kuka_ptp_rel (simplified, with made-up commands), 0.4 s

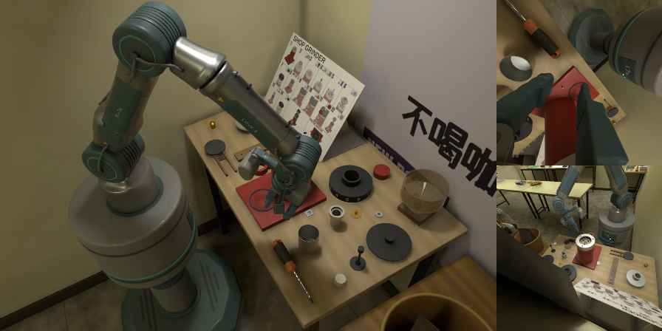R joints 37 27 110 10 63 -84, 387 -220 170, -19 33 -92, -62 69 38, 44. Torso joints 133. Base. Camera 206 -814 980, 15 67 -73, 94 -32 -10

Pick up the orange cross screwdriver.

PTP_REL {A1 1.85, A2 -0.34, A3 9.33, A4 -5.32, A5 -21.07, A6 -30.53}
GRIP(46.7)
